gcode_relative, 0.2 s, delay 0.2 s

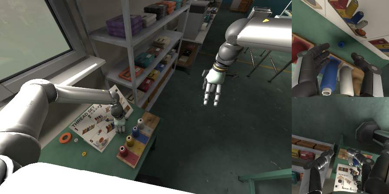R 607 -248 1221, 3 0 -100, -100 0 -3, 34, tips 0 -27 145, 23 103 129, 0 25 147, -23 102 130. L 466 246 896, -1 1 -100, 98 17 -1, 57, tips 0 38 145, 23 -36 147, 0 -37 147, -23 -36 147. Base. Camera 134 13 1648, 65 11 -75, 16 -99 0

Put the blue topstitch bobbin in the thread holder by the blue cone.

T1 G91 G1 X0.0 Y0.0 Z0.0 A0.0 B0.0 C0.0 S33.8
T2 G91 G1 X0.2 Y-0.1 Z-19.8 A0.0 B0.0 C0.0 S56.3
